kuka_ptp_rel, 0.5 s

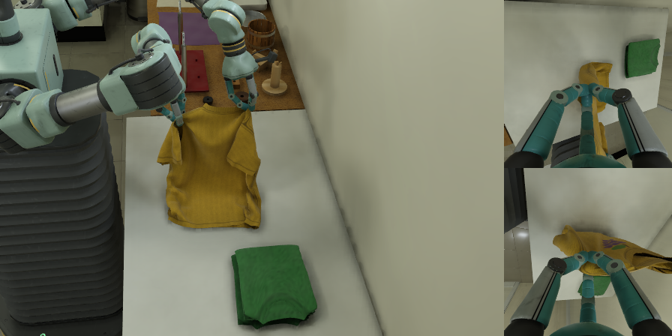R joints 121 20 -108 124 -107 84 -89, 407 -48 1055, 22 0 -98, 94 -26 21, 0, tips 0 -6 148, 4 3 149, -10 6 148. L joints 108 14 -102 79 -98 73 -21, 603 -36 1078, 25 -32 -91, 37 -84 40, 0, tips 0 8 147, 3 -2 146, -6 -6 146. Torso joints 380. Base. Camera 374 -1165 1995, 15 69 -71, 99 -15 6

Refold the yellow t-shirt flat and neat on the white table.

R: PTP_REL {A1 -3.56, A2 -8.12, A3 -0.61, A4 -4.49, A5 -1.63, A6 -0.23, A7 3.33}
R: GRIP(21.1)
L: PTP_REL {A1 -3.27, A2 6.61, A3 -0.32, A4 4.34, A5 -0.29, A6 -2.41, A7 1.95}
L: GRIP(12.4)
